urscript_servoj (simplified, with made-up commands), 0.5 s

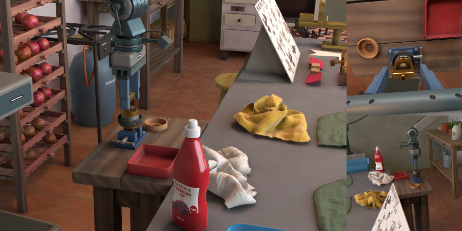R joints -8 34 -14 91 10 56 163, 614 -15 110, 1 0 -100, 14 -99 0, 63. Torso joints 357. Camera 1193 -1163 565, -35 86 -36, 92 38 2
servoj([-0.1465, 0.5962, -0.2472, 1.5845, 0.1659, 0.9699, 2.8480])
rq_move(109)
set_torso([0.357])

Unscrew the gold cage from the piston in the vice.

servoj([-0.1416, 0.6208, -0.2445, 1.5872, 0.1766, 0.9553, 2.8444])
